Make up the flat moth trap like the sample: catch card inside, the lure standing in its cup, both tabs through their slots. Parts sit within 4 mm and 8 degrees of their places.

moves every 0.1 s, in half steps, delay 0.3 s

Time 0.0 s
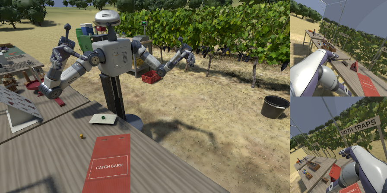C532 R416536393580534450455479413096t515488623i521606624m504606625r487607622l472604602e341593435 L552567459435540436443529576096t515512623i521394624m504394625r487393622l472396602e533615553

hold
Lm500502500
Li498500500m500519499r500511501l500502501
Li496500500m500544485r500542494l502524507
Li495500500m502555462r502564467l506554496
Lm502542456r503552448l507562468
Li498500500m502518468l504538454
Ll502512462
Lm500501494l500500484
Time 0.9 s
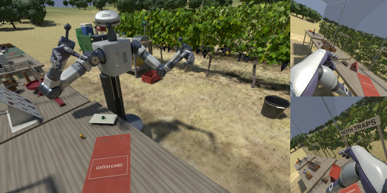C532 R416536393580534450455479413096t515488623i521606624m504606625r487607622l472604602e341593435 L552567459435540436443529576076t515512623i517395624m505447600r488449604l476436606e533615553

Lm500501496r500499495l501500494
Rm500498500
Ri498500500m500481499r500489501l500498501 Lm500500498
Ri496500500m500456485r500458494l502476507
Ri495500500m502444462r502436467l506446496
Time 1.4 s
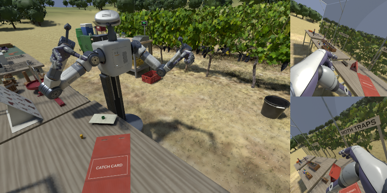C532 R416536393580534450455479413096t515488623i521606624m504606625r487607622l472604602e341593435 L552567459435540436443529576072t515512623i516395624m506457576r490460568l479462560e533615553

Rm502458456r503448447l507438468
Ri498500500m502482468r502476456l504462454
Rm501496486l502488462
Rm500499494l500500484
Rm500500496r500501495l501500494
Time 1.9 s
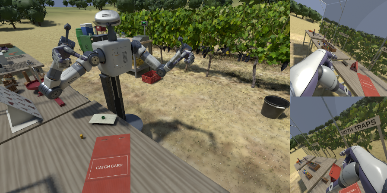C532 R416536393580534450455480413072t515488623i516604624m506545585r490540581l478541587e341593435 L552567459435540436443529576072t515512623i516395624m506456574r490460567l479461559e533615553

R500506500m500500497r500500498l500500498 L500506500
R500520500r500500498e500520500 L500520500e500518500
R500536500r500500498e500536500 L500536500e500536500
R501548498r500500498e500548500 L500548500e500548500
R501550498e501550503 L501550498e499548502
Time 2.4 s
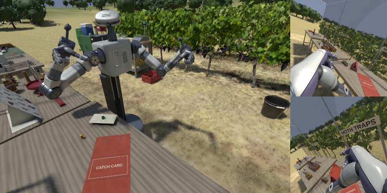C532 R416537393580534450455480413072t515488623i516605624m506544575r490540568l479539560e341593435 L552568459435540436443529576072t515512623i516395624m506456574r490460567l479461559e533615553

R500548500e501548503 L500548500e499546502
R499534502e499534497 L500534500e502538497
R500516500e499516494 L500516500e505522496
R500504500 L500504500
hold
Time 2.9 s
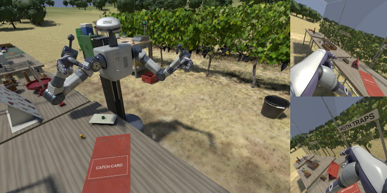C532 R416549393580534450455480413072t515488623i516605624m506544575r490540566l478539560e341605435 L552580459435540436443529576072t515512623i516395624m506456574r490460567l479461559e532626554

hold
hold
hold
R516534508520488494500t500510501i500490501 L504512493505502503500
R533566519539476487500t500512501i500489501 L510524488513506506500
R551588532556466483500t500513501i500486501 L517534480518508509500
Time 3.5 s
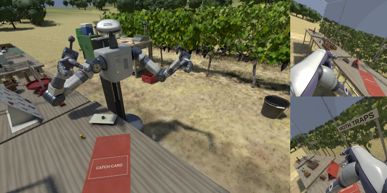C532 R416550393580534450455479413072t515488623i516605624m506544575r490540566l478539560e341607434 L552581459435540436443529576072t515512623i516395624m506456574r490460567l479461559e533629553

R563592547564458481500t500512500i500487500 L521538478522508509500
R572582562567454480500t500513500i500487500e514534511 L523538479524508510500
R578568575567452480500t500512500i500488500e512526507 L524536480526506512500
R581552586563450486500t500512500i500495500 L526536481527504510500
R584538595560448488500t500504500i500495500 L528536482528502508500
